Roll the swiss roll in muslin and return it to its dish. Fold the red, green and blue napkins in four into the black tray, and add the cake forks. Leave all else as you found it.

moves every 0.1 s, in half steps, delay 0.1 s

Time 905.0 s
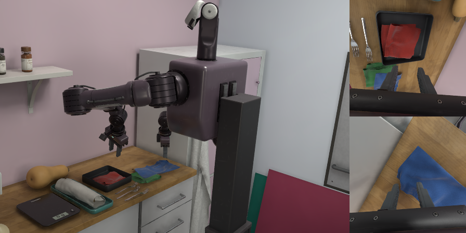C516 R496697727504598521495521402036e563645660 L436672664488591540426465558039e416588568

R512508496498530511500 L494490446498498501500e492484461
R512508496496530512500 L494490443497498502500
R512510496496530512500 L493488444497500502500
R512512496496528512500 L494492443
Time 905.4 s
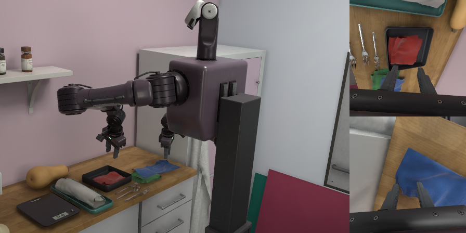C516 R498699726501598518473518405036e564646657 L434670654487591539426465557039e415585560

R510512498496528512500 L494492443498500501500
R510512498497528510500 L497492443
R510512498496526508500 L497490446498500501500
R510514498494524509500 L499492450
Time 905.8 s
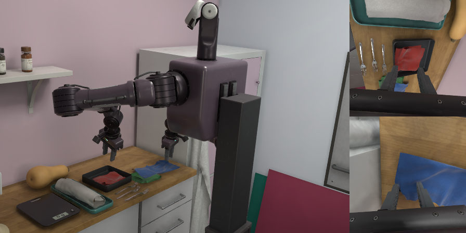C516 R500702726496599516452512413036e564646653 L433669641486592537426465558039e415584549

R509514499494522509500 L498494452498500501500
R507514500496520508500 L499494457
R507516500496518505500 L498494462498500501500
R506520498495516506500e495500503 L500496468
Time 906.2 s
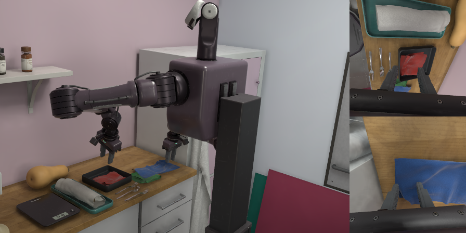C516 R502705726492599513437505422036e562647649 L432667631485592536427465558039e416582538

R506520498495514506500 L502496474498498501500
R506516501497510502500 L502496482
R503514500498508501500 L499498488
R503510500 L501498494
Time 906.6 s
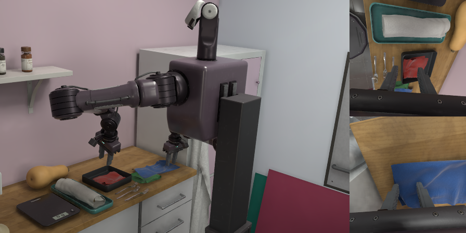C516 R503710726490599510429500430036e562647649 L432666625484592535426465558039e418581532

R502508499
R502504499498500501497
R502502499
R502504499
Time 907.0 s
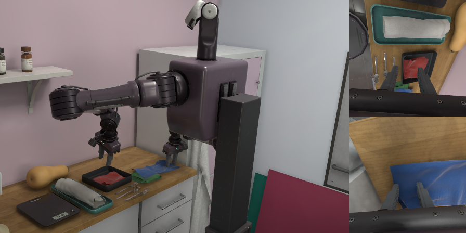C516 R503711726490599509428499431036e561647650 L432666624485592535426465558039e418581532

hold
hold
R502506499500500500497
hold
